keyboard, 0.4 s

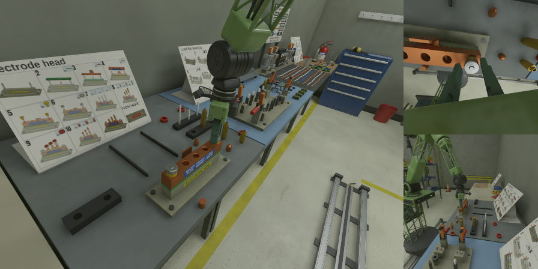R 84 343 505, 0 100 0, 27 0 96, 38. Base. Camera 446, 7 55 83, 99 -12 0

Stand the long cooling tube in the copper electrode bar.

> a3 r24 w5 q1 x1
